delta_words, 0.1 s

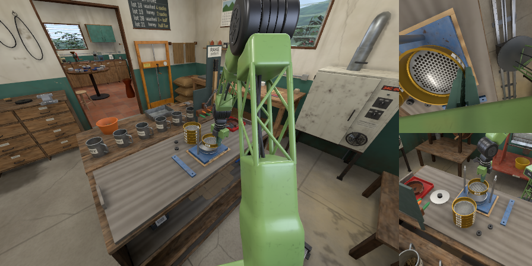R 121 566 722, 1 100 -1, 59 -1 -81, 3. Base. Head -10 33. Camera 681, 0 54 84, 100 0 0

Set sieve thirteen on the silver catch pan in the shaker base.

R left 14 down 20 away 14 ccw 4 close 3
